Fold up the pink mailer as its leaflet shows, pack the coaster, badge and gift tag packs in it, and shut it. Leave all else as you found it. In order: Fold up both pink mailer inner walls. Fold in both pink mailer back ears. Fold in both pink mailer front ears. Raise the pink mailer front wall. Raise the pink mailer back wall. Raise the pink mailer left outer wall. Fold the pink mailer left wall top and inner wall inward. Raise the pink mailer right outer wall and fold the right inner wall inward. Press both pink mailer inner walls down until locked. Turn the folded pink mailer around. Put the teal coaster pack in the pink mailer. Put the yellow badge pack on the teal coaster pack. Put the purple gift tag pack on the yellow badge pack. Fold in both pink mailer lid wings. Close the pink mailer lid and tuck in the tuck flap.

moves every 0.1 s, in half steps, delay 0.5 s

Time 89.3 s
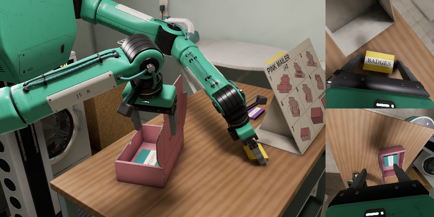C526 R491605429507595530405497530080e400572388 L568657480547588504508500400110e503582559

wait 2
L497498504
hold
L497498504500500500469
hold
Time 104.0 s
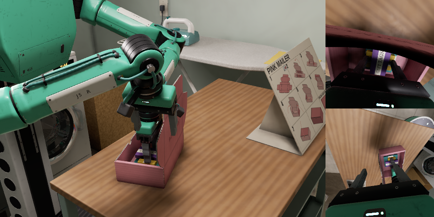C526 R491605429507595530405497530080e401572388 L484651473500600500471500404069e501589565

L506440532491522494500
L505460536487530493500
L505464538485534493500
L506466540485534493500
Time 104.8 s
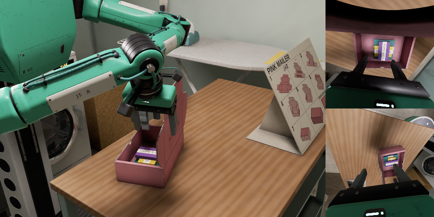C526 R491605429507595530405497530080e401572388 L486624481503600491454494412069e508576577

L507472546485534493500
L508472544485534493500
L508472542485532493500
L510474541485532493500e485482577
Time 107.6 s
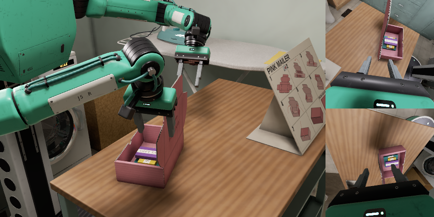C526 R492611431506595530405497530046e401576389 L514612507479577439404497529034e499574629

hold
hold
hold
R500498500 L498500500
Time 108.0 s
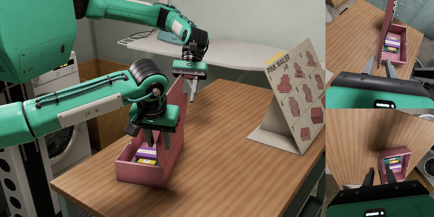C526 R493620435506595530405497530034e401579390 L512619501479577439404497529035e500577625

R500496500
L498498500
R498498500 L498498500
hold
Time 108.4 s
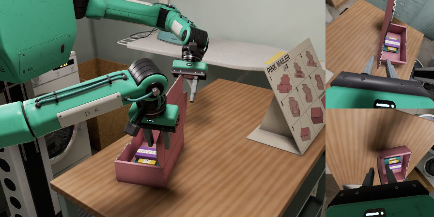C526 R493620435506595530405497530034e401579390 L512619501479577439404497529035e500577625

R498498500500500500466 L498498500500500500466
hold
hold
hold
R498500502500502500500 L496498501500498500500
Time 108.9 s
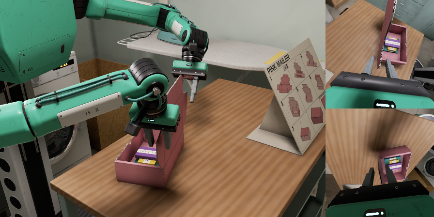C526 R493620435506595530405497530034e402579390 L512619501479577439404497529035e500577625

R493502503500516500500 L491500502500486500500
R487504506500530500500 L487502502500470498500
R484504507500538500500e478502489 L485502503500462498500
R486504507500538500500 L484502501500462500500
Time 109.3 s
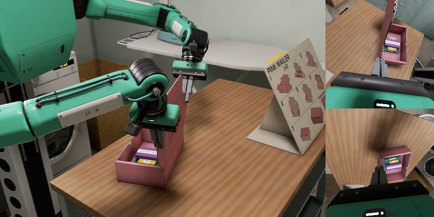C526 R493620434506595530405497530002e402579390 L512619501479577439404497529002e500577625

R486504507500538500500 L485502501500462500500
R488504510500540502500 L486502499500462500500
R488504510500540502500 L484502497502462502500
R488504510500540502500 L484502497502462502500
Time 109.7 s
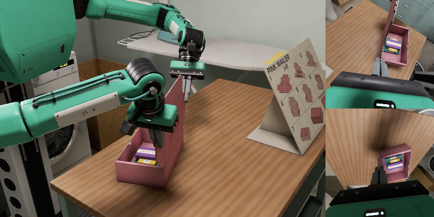C526 R492619435511595528410498543002e398579389 L511619501489577437401498515002e499576628

R487504512500540502500 L484502497502462500500
R487504512500538502500 L485502495502462500500
R489504512502538502500 L485502493502462500500
R489504512502538502500 L485502491502462502500
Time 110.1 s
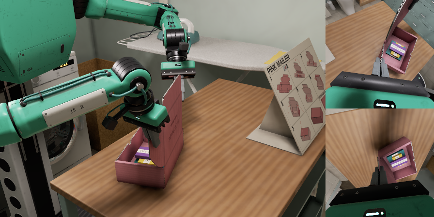C526 R489619436519595523425499566002e394580387 L508619501508577436401499487002e498578629

R491504515500538502500 L485502491502464502500
R491504515500538502500 L485502491502464500500
R493504515502538502500 L486502489502464500500e509526445
R493504515502538502500 L486502487502464502500e508524438
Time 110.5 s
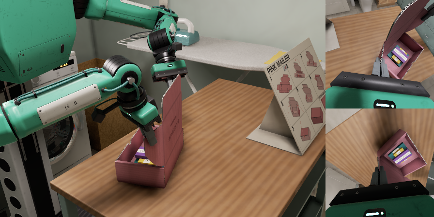C526 R488619438526595517446500584002e392582387 L505619501526577441409499459002e498583625

R495504515502538502500 L486502487502464502500e506526436
R495504517502538502500 L486504487502464502500e503528433
R497504518502538502500 L489504486500464500500
R497504518502536502500 L489504486500466502500
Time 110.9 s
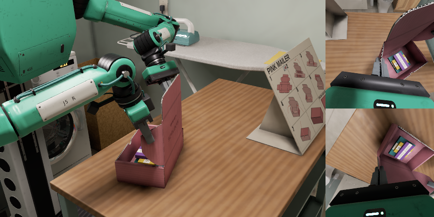C526 R486619441530595508472500596002e393583388 L503619500542576451424500435002e499589616

R498504518502536502500 L489504484502466502500
R500504518502536502500 L491504482502466502500
R500504518502538502500 L491504482500466502500
R498506518502534500500 L489504484500470500500e492516439
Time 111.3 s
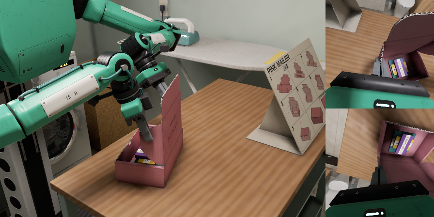C526 R486619443531595499501500600002e396586390 L501619498554576465445500416002e499595603

R491510517498520489500 L484508489496482489500e495510464
R481516515496506479500 L476514495492496478500
R475520513493498472500e460516488 L471518500491504472500
R475520513493496472500 L471518500491506472500
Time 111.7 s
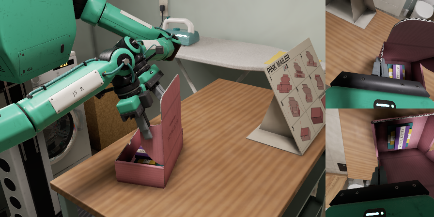C526 R486619446530595490529501596002e401588394 L500619496562576481471500404002e498601588

R477522514493496472500 L473520501493506472500
R477524514493498472500 L475522501493504472500
R479524514493498474500 L475522501493504472500
R479526514493498474500 L475524501493504474500
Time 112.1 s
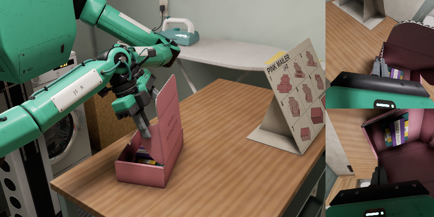C526 R484621447541590482542499591002e396592393 L497620495573567487485498401002e496603584

R481526515493496474500 L477526502493504474500
R483526515492496476500 L480524500493504474500e479530504
R487518512494496487500 L486516499496504487500e480526508
R494510511 L490508498
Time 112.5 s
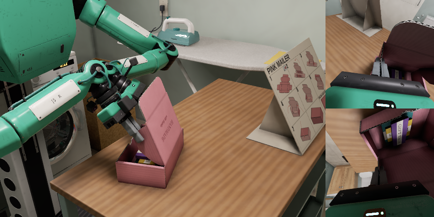C526 R480624449561576476541495591002e386597392 L493624496587546483484495401002e494606584

hold
hold
R498504510501498504540
R498504510501498504540
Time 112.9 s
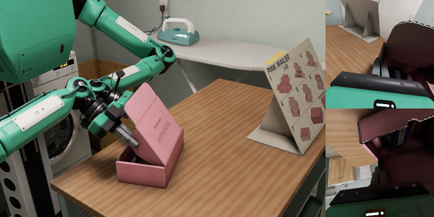C526 R476629450576559472540492591002e377602393 L490628497595525481482492402002e490611584

R498504508501498506540
R500500502499498504525
L496504499502502502500
hold
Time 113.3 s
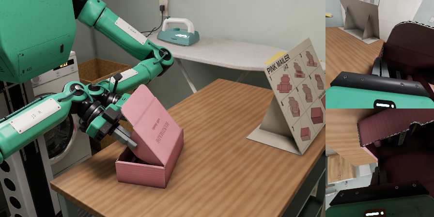C526 R476629450576558472540493592002e377602393 L489628497595525481482492402002e490611584

R493492503
R469468512e500488492
R447442520500498500500e498482487
R451440519495488507500e500470480
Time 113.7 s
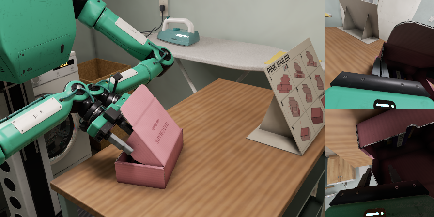C526 R476630451575560473539493592051e378602393 L489628497595525480481493402002e490611584

R471452513491476515500
R486462507491470517500
R491466506491468517500
R493466507488468518500
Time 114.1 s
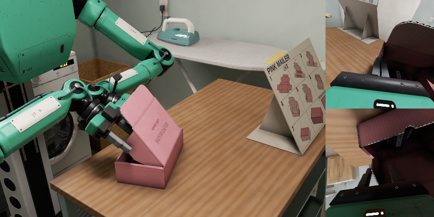C526 R472625452575560473538493592051e378600392 L489628497595525480481493402002e490611584

R495466507488468518500
R497466506490468518500
R497466504490470518500
R499466506488470518500
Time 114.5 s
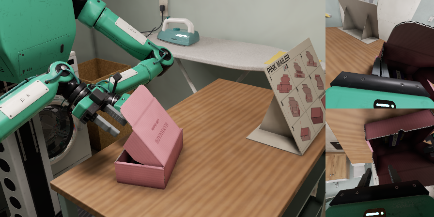C526 R466616455573566483522501597051e378591387 L489628497595525480481493402002e490611584

R499466506488468518500
R501468506490468518500
R503470507490470518500
R504474509488468518500e529460498
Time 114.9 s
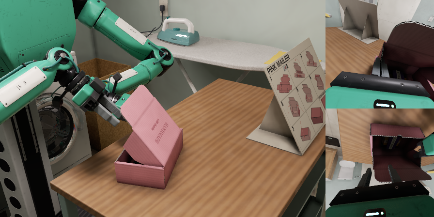C526 R465609456566575494498510599051e380581383 L489628497595525480481493402002e490611584

R506476511488468518500
R510478510490470518500
R514480513490470518500
R516484513490468518500
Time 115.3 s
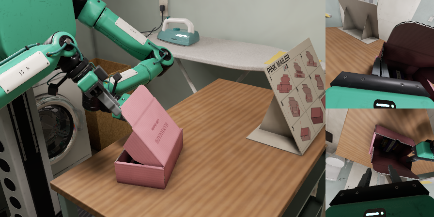C526 R466602457556583502474516595051e384572381 L489628497595525480481493402002e490611584

R520486514488468518500
R522488514488468518500
R524490515491470517500
R526492515491470517500
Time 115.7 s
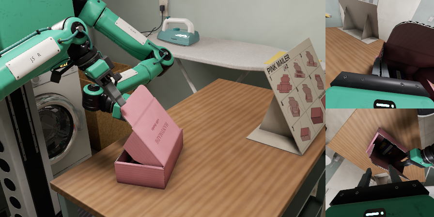C526 R468597459543590507451517585051e392565382 L489628497595524480481493402002e490611584

R527494518488470518500
R527496518488468518500
R527498518488468518500
R524498515489470516500
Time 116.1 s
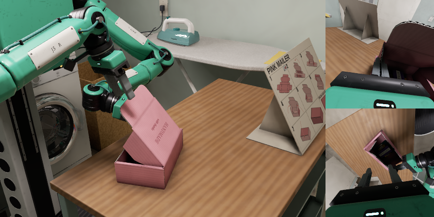C526 R472595461529595508430515570051e403561386 L489628497595525480481493402002e490611584

R522502514491470517500
R518520514491476515500
R513536515494482511500
R506528511497490506500
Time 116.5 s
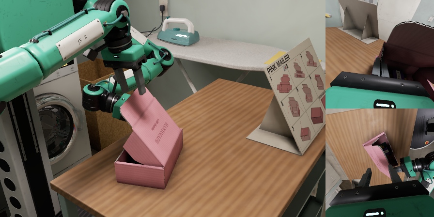C526 R478594464514599506414509551051e414558393 L489628497595525480481493402002e490611584

R499510504
hold
hold
R491516496500498500500e491502492
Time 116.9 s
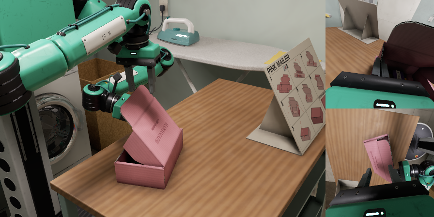C526 R483597467501600501405501532051e423558399 L489628497595525480481493402002e490611584

R483532493500494500500
R478534496
R479526502
R479526504
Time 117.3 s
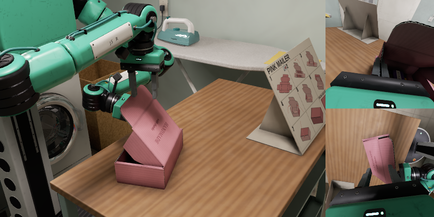C526 R483600468500600500404500530051e423558400 L489628497595525479481493402002e490611584

R481534504
R485538503
R492540500
R498536498
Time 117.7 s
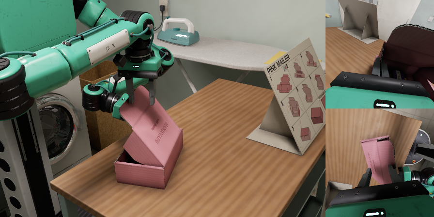C526 R480605467500600500404500527051e420561398 L489629497595524479481493402002e490611584

R505534497
R509532496498500498500
R513530496
R517526497
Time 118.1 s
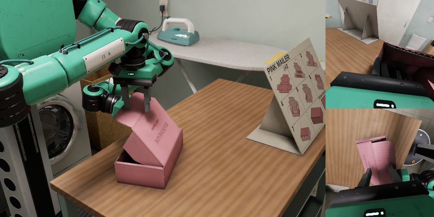C526 R477611468499600500404499527051e419564397 L489629497595524479481493402002e490611584

R517522497
R515518497
R511514498
R500502502501502504500
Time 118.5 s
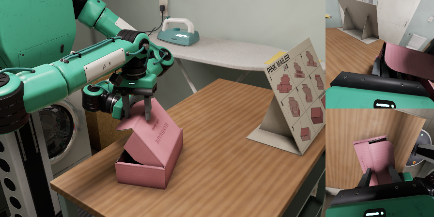C526 R478618468499600500404499527051e419567398 L489629497595524480481493402002e490611584

R487490506502502511500
R478480508503502515500
R474474509505502515500
R480482506
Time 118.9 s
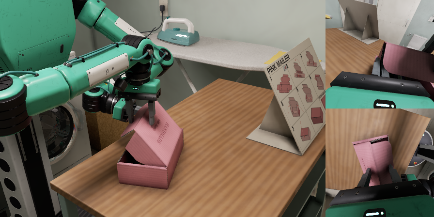C526 R480620467499600500404499526052e419568399 L489629497595523480481494402002e490611584

hold
R496498501
hold
L500500502502500502540
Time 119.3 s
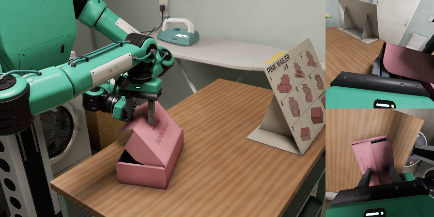C526 R478617468490599502404490527051e420567399 L489629497595525479480493402002e490611584

L500500502502500502540
L500500500500500502540
L498498500500498502540
L498498500500498500540
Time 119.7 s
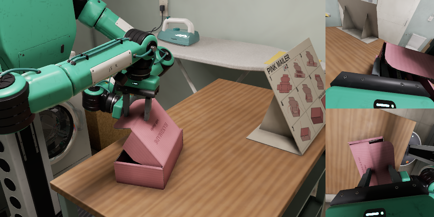C526 R476616468488599504405487527051e420567399 L489629497595525479480493402002e490611584

L498498502500500500535
hold
hold
L492496500
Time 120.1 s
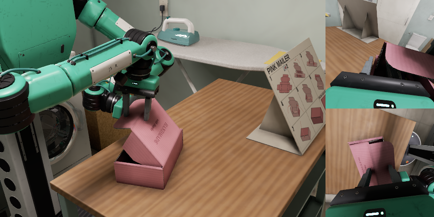C526 R476616468488599504405487527051e420567399 L489629497594526479480493402055e490611584

L458486506e458546508
L428476514e410592521
L441478531507508504500e421576552
L477484544513520507500e464528581
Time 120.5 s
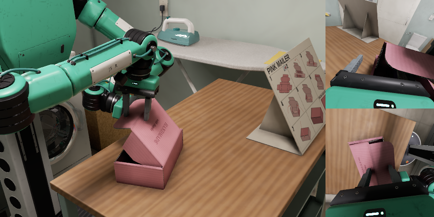C526 R476616468488599504405487527051e420567399 L489629497594526479480493402100e490611584

L508490553517528507500e491494608
L524494554519532508500e505472617
L531496549518532510500e523446611
L537498540518530510500
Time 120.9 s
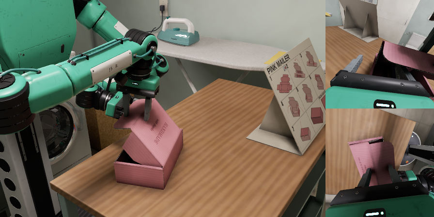C526 R476616468488599504405487527051e420567399 L479626499594527479480493402100e477624589

L542500527518530510500
L546502515518530510500
L548504503518530510500
L553506492518530510500
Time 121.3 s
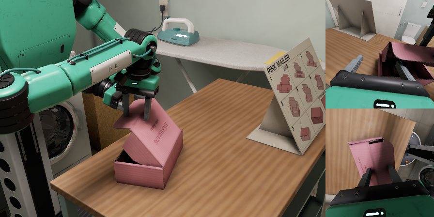C526 R476616468487599504405487527051e420567399 L482624509586536464460504408100e479619612

L556508483518532510500e533426527
L557508479518532510500e534428515
L557508479518530512500
L557508479518530512500
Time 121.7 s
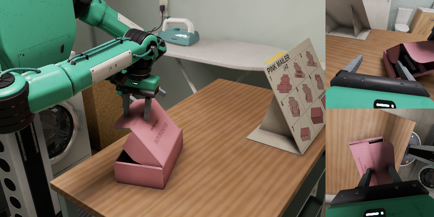C526 R476616468487599504405487527051e420567399 L491625514574548452441512420100e485603628

L555508478518530510500
L554508476520532510500
L547510470520532510500
L538510465518530510500
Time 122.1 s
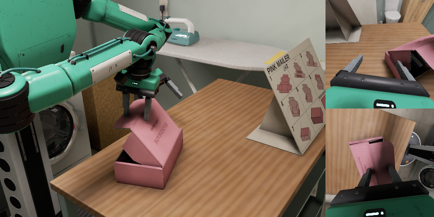C526 R476616469487599504405487527051e420567399 L503627510558560445423517438100e492589632

L525514456518530512500
L516514452518530512500e535470434
L507516446518530510500e535472427
L501516443518530510500e531482416
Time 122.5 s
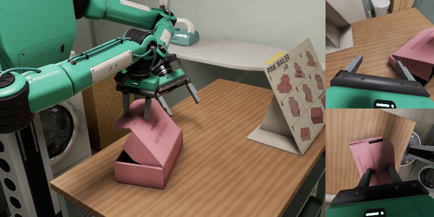C526 R476616469487599504405487527051e420567399 L516629505540571443410519460100e498579628

L497518440518532510500
L496518438518532510500
L496518440521530508500
L496518438521530508500
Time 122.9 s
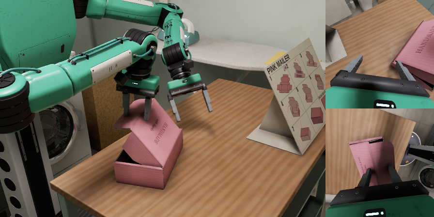C526 R476616469487599504405487527051e420567399 L521633496522581446403515483100e505572615

L490522437517528509500
L485524434515524509500
L474532426509516504500
R498500500 L464536422e484520407
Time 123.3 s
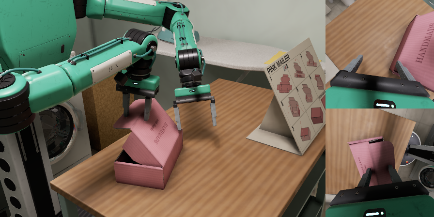C526 R476616469487599504405487527051e420567399 L521637483504589455401508508100e510571597

R498508502496500487500 L472526448
R496518501491500472500 L489508482
R495524503489500463500 L496504499
R495526503491502464500
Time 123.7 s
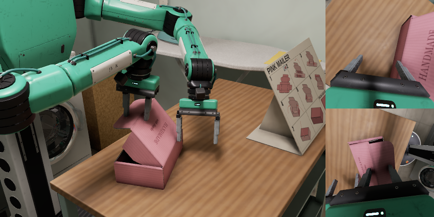C526 R476616469487599504405487527051e420567399 L519642469490594467404500528100e509574576

R504526501
R513530498499500496500
R517530497501500504500
R517532497e507508507
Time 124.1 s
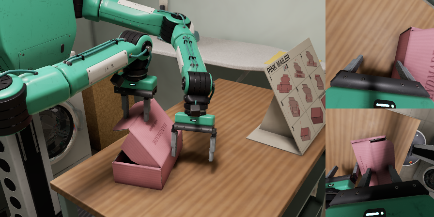C526 R476618469500600500404500528051e417568397 L514646460490594467404499529100e507575568

R510530500499500494500
R500530502495500485500
R493530503493500474497
R489532504492500470509
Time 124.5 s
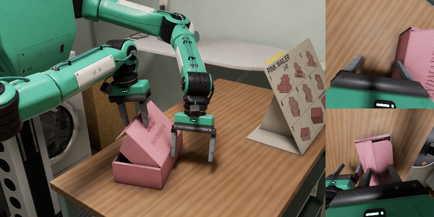C526 R477624468511599497405511528051e415571397 L514646459490594467404500529100e507575568

R489532504492500470500
R491528502493498474500
R496518501495498485500
R498508502
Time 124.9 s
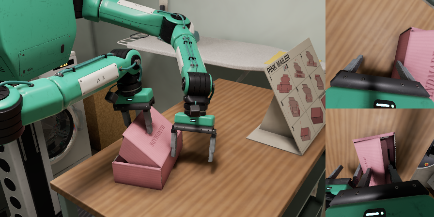C526 R478630468517598495406518528051e414573396 L514646459490594467404499529100e507575568

R500502502500500500500
hold
hold
hold
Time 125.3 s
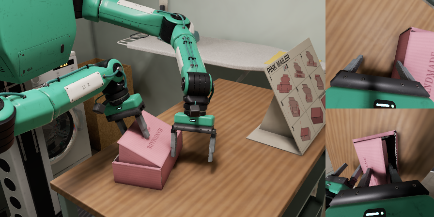C526 R476635469537592489412539526051e410578395 L514646459490594467404500529100e507575568

R480498506505500515500
R466498510508500530500
R470504508509500536500
R480512506509500536500
R489516504508500532500
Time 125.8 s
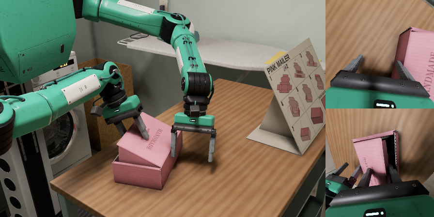C526 R476636469538592489412540526051e410578395 L514646459490594467404499529100e507575568

R493520503508500530500
R496524501507500528500
R498528502506500524500
R498534502504498519500
